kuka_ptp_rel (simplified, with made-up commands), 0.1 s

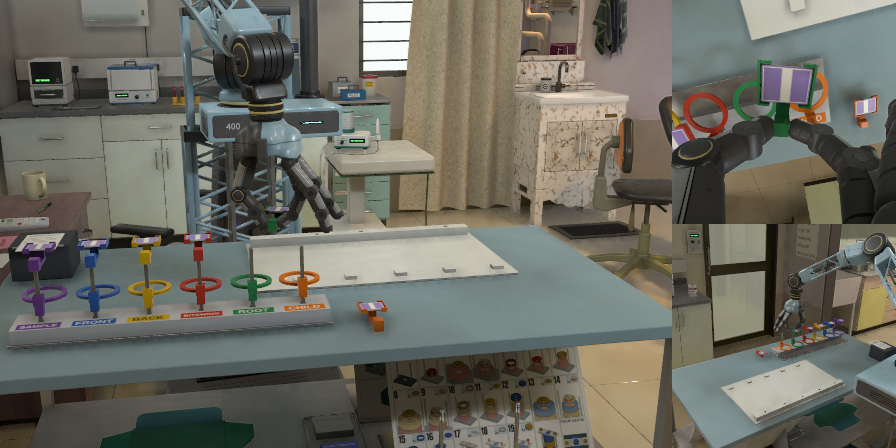R joints 34 54 44 84 -38 58 -50, 819 -84 176, -1 4 -100, 37 93 4, 10, tips 0 -20 174, 30 108 170, 0 13 175, -30 95 176. Torso joints 604. Base. Camera 2092 -331 524, -93 26 -27, 27 96 -1

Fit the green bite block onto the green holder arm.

PTP_REL {A1 0.49, A2 1.33, A3 0.81, A4 -2.37, A5 -1.10, A6 1.58, A7 -5.00}
GRIP(0.0)
